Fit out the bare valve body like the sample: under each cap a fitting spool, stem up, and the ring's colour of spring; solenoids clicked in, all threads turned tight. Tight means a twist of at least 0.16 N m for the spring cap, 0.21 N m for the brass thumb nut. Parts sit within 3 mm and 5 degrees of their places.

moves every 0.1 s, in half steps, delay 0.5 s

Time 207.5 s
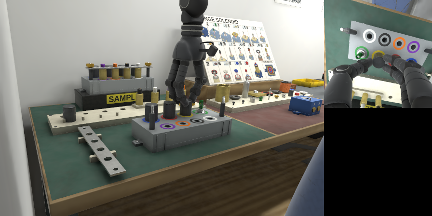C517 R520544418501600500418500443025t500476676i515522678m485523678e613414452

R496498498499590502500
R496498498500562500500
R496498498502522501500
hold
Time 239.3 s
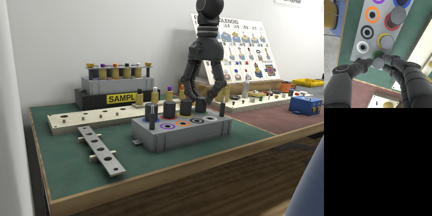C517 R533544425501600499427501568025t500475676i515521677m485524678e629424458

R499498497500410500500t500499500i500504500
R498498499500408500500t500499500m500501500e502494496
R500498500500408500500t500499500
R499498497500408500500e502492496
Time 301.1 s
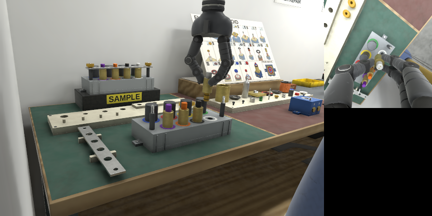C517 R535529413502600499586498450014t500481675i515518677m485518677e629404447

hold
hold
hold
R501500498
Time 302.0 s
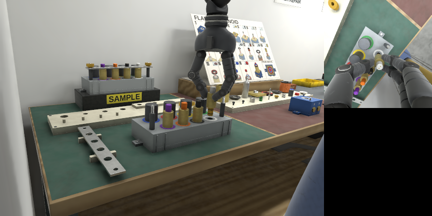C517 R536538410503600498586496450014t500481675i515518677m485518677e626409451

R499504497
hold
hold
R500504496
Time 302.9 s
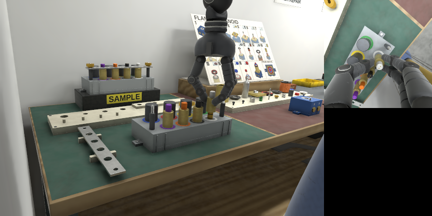C517 R536541410503600498586496450014t500481675i515518677m485518677e625411451

R499516497
R499520497
R499520497498500499500
hold
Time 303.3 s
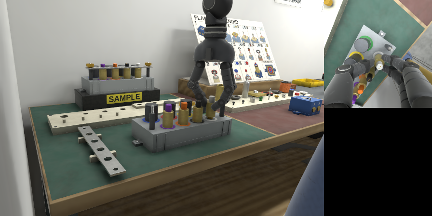C517 R537545410503600498586496450014t500481675i515518677m485518677e623414453

R500512496
R502504496e504502500
R502500496e505498498
R500494496
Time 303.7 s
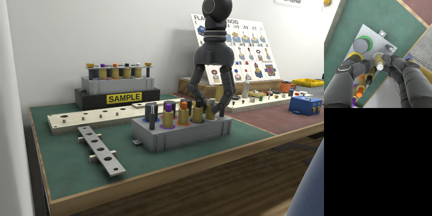C517 R536547410503600498586496450014t500482675i515519677m485518677e622415454

hold
R500494496
hold
hold
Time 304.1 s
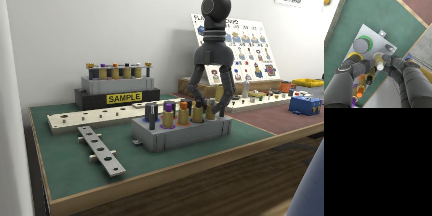C517 R536547410504600497586495450014t500482674i515519677m485519677e622415454

hold
R499496497
hold
hold
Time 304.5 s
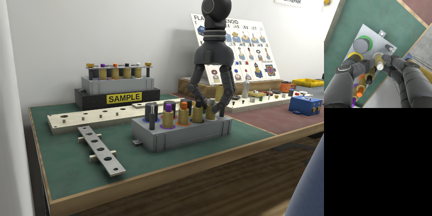C517 R536547410503600497586496450014t500482675i515519677m485518677e623414453

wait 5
R499498497t500521491i500482494m500482494
R499496497t500506498i500495499m500495499
R500494496t500499500i500501500m500501500
Rt500498500i500502500m500502500
R499496497t500497499i500503499m500503499
Rt500496500i500504500m500505500
Rt500490500i500509500m500510500
Rt500491501i500509500
Ri500506500
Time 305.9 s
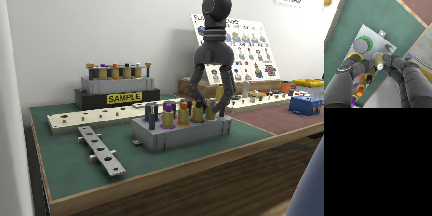C517 R537546410503600497586496450018t500480676i515520678m485520678e623414453

Rt500497501
hold
hold
R499492497
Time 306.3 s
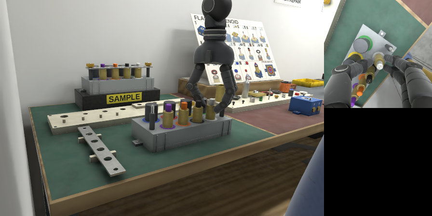C517 R536546410503600497586496450031t500473675i515527678m485527678e623414453

R499472497
R494452495500502500500
R479442485500510500500
R454442476502522501500e473466479
R424458463503544499500e433476481
R400476450501562498500e404492485
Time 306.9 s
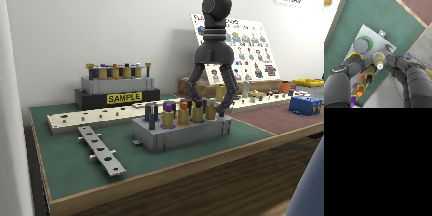C517 R536546410503600497586496450040t500468676i515531678m485531678e623414453

R392490449500572500500e398508488
R392496447501580503500e399516486
R395498446501580503500e398518484
R395498446502580501500
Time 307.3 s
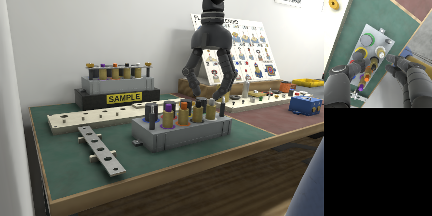C517 R531534408502600497582497442040t500468676i515531678m485531678e621407449

R392498447504580502500
R391502446504580502500
R394514448502582501500e398536467
R401530451501580503500e404544468
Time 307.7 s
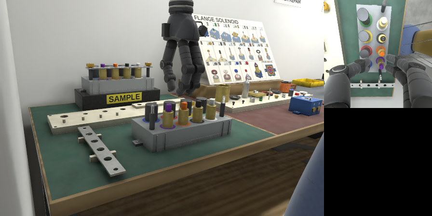C517 R508531398502600497540496408040t500468676i515531678m485531678e598407445

R416558459501580503500e409566480
R433578468502578501500e419576487
R461584480502564501500
R482576491502546501500
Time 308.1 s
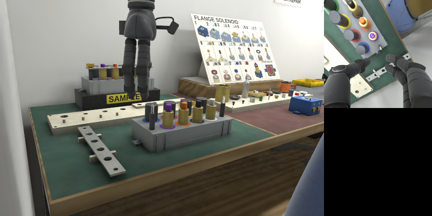C517 R484531386501600498479498402040t500468676i515531678m485531678e573412439

R496556498501526503500
R501534498
R502512496
R501502498502500501500
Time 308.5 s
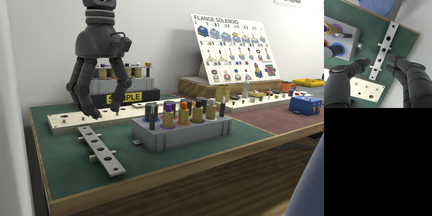C517 R465544378501600499427500432040t500468676i515531678m485531678e552424433

hold
R499498497
hold
hold
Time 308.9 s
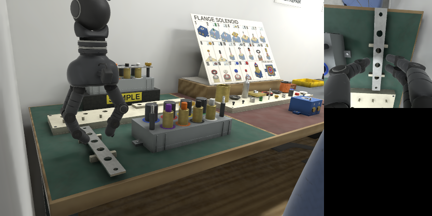C517 R462557377500600499413500450040t500468676i515531678m485531678e546435434

R501500498
R501514498
R500528496
R500528496
R499518497
R499508497
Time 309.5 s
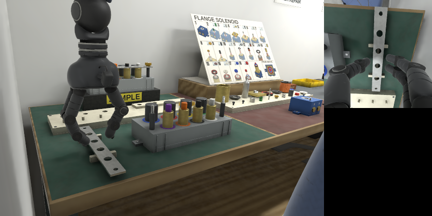C517 R462557377500600500413500450040t500468676i515531678m485531678e546435434

hold
R501498498
hold
hold
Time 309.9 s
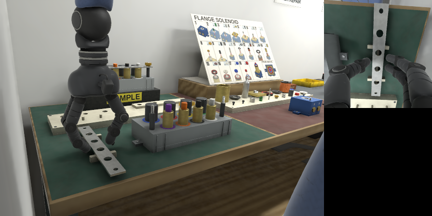C517 R462562377500600500413500450040t500468676i515531678m485531678e545438435

hold
Rt500505500i500496500m500496500
R501498498
Rt500505500
Rt500505500i500496500m500496500
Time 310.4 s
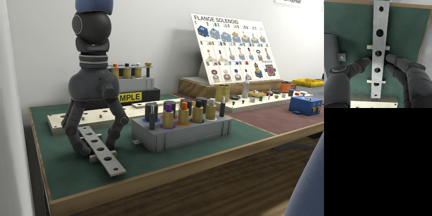C517 R462563377500600500413500450040t500468676i515531678m485531678e545439435

Rt500505500i500496500m500496500
Rt500499500
Rt500503499i500498500m500499500
Rt500511496i500493498m500493498
Rt500519493i500488496m500488496
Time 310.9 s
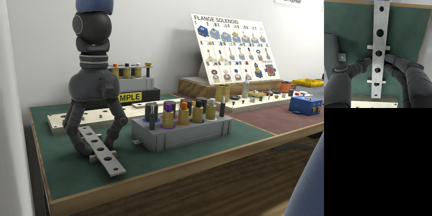C517 R462563377500600500413500450031t500473677i515527678m485527678e545439435

Rt500520492i500486495m500486495
Rt500519493
Ri500486495
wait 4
R501484498500498500500
R501460498500496500500e509472496
R506428501500482500500e521448495
R516398504500462500500e537426494
R537390512500444500500e556416500
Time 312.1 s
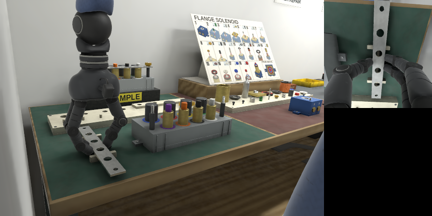C517 R462563377500600500413500450026t500476676i515525677m485525677e545439435

R559398521500432500500e576418510
R582422533500426500500e593430521
R600452542499426497500e603450531
R609476545499426497500e607468537
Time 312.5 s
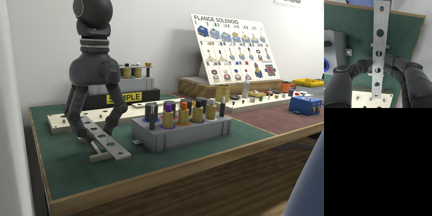C517 R463552377500600500419500441026t500476676i515525677m485525677e548433434

R611490546499426497500e610478539
R615496548501426498500e614484536
R614500545501428498500e614490532
R605504541501432498500e607494528
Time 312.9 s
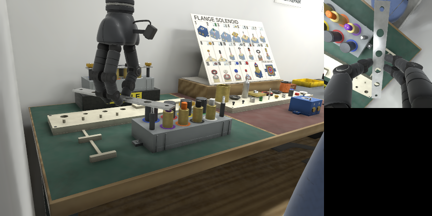C517 R478533383499600500459499409026t500476676i515525677m485525677e564414436

R588512534499444497500e589504523
R562518523499462497500e561510518
R528520510501484498500
R508516502501496498500
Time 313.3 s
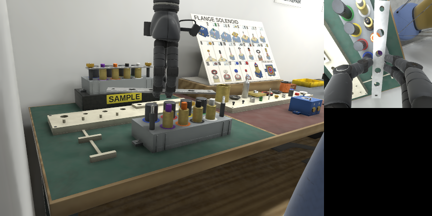C517 R503531394499600500515500401026t500476676i515525677m485525677e589408444

R499506497
hold
hold
hold
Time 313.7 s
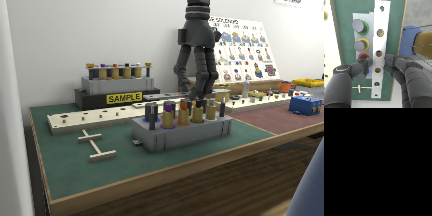C517 R521535400499600499549499413026t500476676i515525677m485525677e609408449

hold
hold
R499498497
R498500499
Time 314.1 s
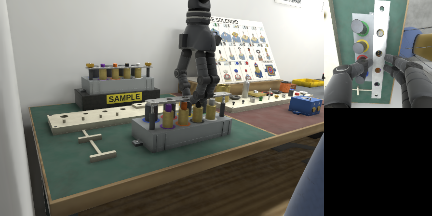C517 R521537400500600499550499413026t500476676i515525677m485525677e609410449

R498502499
R499504497
R499506497
R499506497
R499506497
R500504496
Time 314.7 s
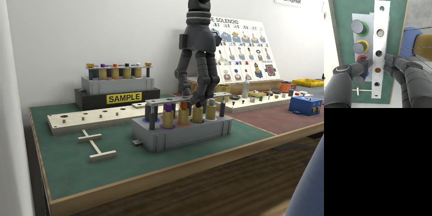C517 R521537401500600499550499413026t500476676i515525677m485525677e609410450

R500504496
R499504497
R499506497
R499506497
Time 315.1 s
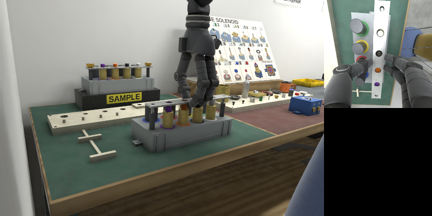C517 R521539401500600499550499413026t500476676i515525677m485525677e608412450

R499506497
R499506497
hold
R499498497
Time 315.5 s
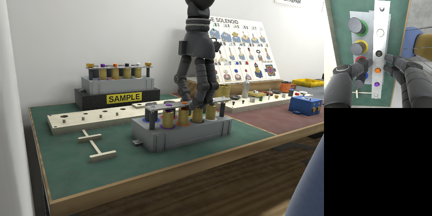C517 R521541401500600499550499413026t500476676i515525677m485525677e607413451

hold
hold
R499498497t500513496i500489497m500489497
Rt500505499i500496499m500496499
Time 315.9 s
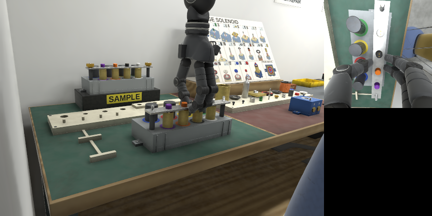C517 R521543401500600499550499413026t500476676i515525677m485525677e606414451

Rt500499500i500501500m500501500
Rt500498500i500502500m500502500
Rt500497500i500503500m500503500
hold
Ri500502500m500502500
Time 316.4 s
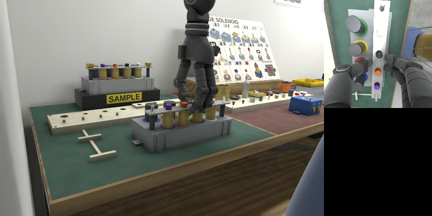C517 R521544401500600499550499413027t500475676i515525678m485525678e606415452

Rt500498500i500501500m500501500
Rt500497500
hold
R499494497
R499476497
R501458503e523474490
R504448531500494500500
R510448564500486500500i500501500
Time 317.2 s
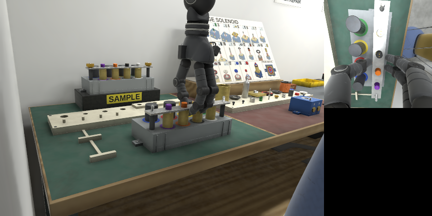C517 R521544401500600499550499413035t500471677i515529678m485529678e606415452

R514464591500480500500
R514480604501476498500e560500506
R515492607501474498500e549502505
R514496608503472499500e544506507
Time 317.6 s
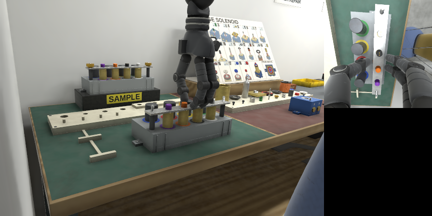C517 R521539401500600499550499413037t500469677i515529678m485529678e609411450

R516498609503472499500e539510507
R516500609502472501500e533512506
R514508608504472502500e526514507
R514520604504472500500e515518510
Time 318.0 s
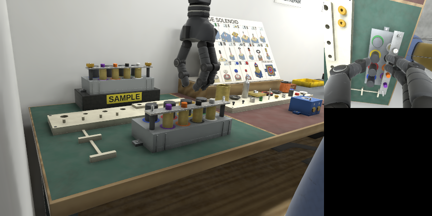C517 R524531420500600498562499421037t500469677i515530678m485529678e622409450

R513544592503472499500e505530516
R510566577502474501500e496538521
R506574546502478501500
R502568521504482500500
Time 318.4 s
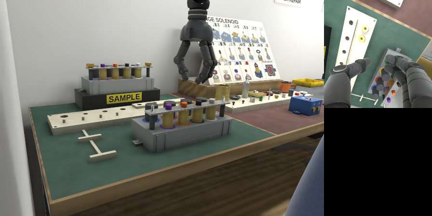C517 R528531445500600498577498436037t500469677i515530678m485529678e631411451

R500550504
R499530497502498501500
R500514496
hold
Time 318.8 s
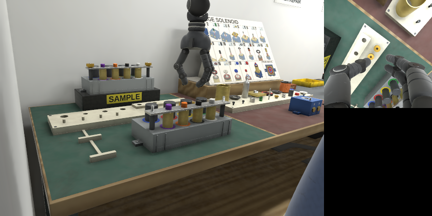C517 R532541466500600498589499454037t500469677i515530678m485529678e633416454

hold
hold
hold
R499512497t500502500i500499500m500499500
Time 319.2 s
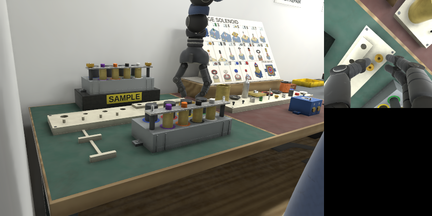C517 R533553470500600499592499461037t500469677i515530678m485529678e631422457

R498526499t500508498i500495499m500495499
R498526499t500502500i500499500m500499500
R499516497t500508498i500493499m500493499
R500506496502500501500t500498501i500499501m500500501
Rt500504499i500497499m500497499
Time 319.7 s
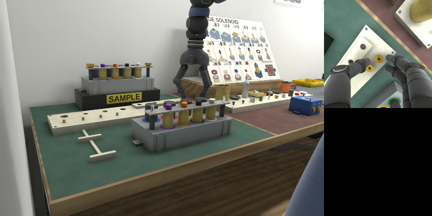C517 R533554470500600499592500461037t500469677i515530678m485529678e631423457

R499500497t500496501i500501501m500502501
hold
Rt500495502m500503502
Ri500502501
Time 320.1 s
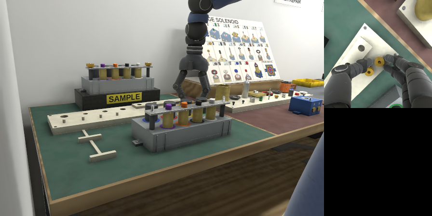C517 R532559470500600499592499461030t500474676i515527677m485526677e630426459

Rt500502501i500498501m500498501
R501498498t500504500i500496500m500496500
Rt500505500i500495500m500495500
R499498497t500506500i500495500m500494500
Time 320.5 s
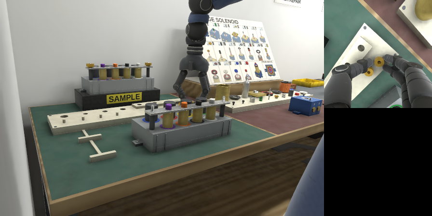C517 R532559470500600500592500461028t500474676i515525677m485524677e630426459

Rt500505500i500495500m500495500
R500496496t500505500i500495500m500499500
Rt500503499i500498499m500498499
Rt500507497i500496498m500495498
R499494497t500511496i500492497m500491497
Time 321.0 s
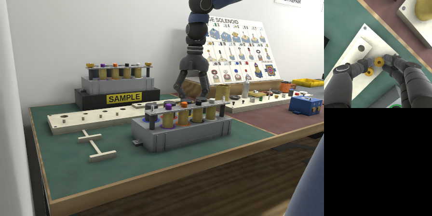C517 R533559470500600500592500461024t500476677i515523678m485522678e631426459

R499472497500496500500t500512496i500491497m500490497e499484493
R498444495500490500500t500511496i500490497e501468485
R493414483500472500500e506450476
R487394469500452500500e503436468
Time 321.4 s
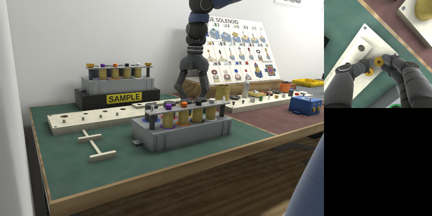C517 R533559470500600500592500461019t500479677i515520679m485520678e631426459

R479398444501432498500e489430465
R469418421501416498500e474434464
R457446401501408498500e458446467
R453472390499410497500e447460473
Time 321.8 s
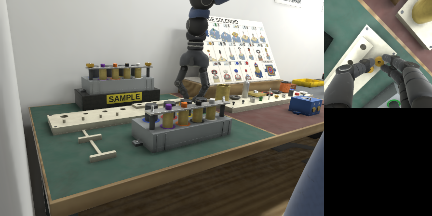C517 R532553470500600500594500465015t500481676i515520678m485518678e631422457

R453488386499410497500e441468474
R452496383498410499500e439472475
R452498383498410499500e435474473
R452498383498408499500e431474471
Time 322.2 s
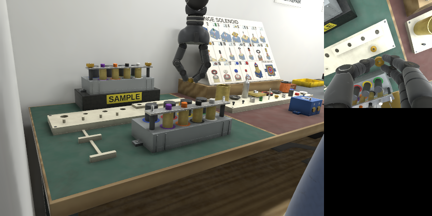C517 R528532458500600500599500514015t500481676i515519678m485518678e629406449

R452498383498408499500e429476468
R453500386499410502500e431478464
R452502383499412502500
R453502386498416499500
